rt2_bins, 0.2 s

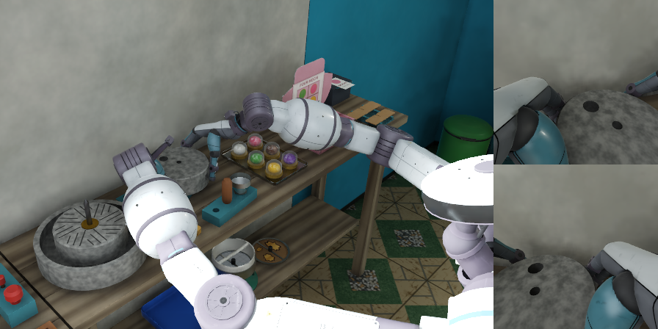R 932 -313 848, 26 51 -82, 88 -47 -1, 113, tips 6 -11 150, 24 128 153, 5 118 154. L 984 -211 847, -27 -50 -82, -89 46 1, 115, tips 10 12 151, 25 -128 153, 5 -118 155. Base. Camera 359 891 1722, 27 -79 -55, -94 -34 2

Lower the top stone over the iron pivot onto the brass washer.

0 130 131 136 128 128 128 46 128 133 128 128 125 128 128 126 128 126 125 136 128 128 128 40 128 128 128 128 128 128 128 128 128 128 128 128
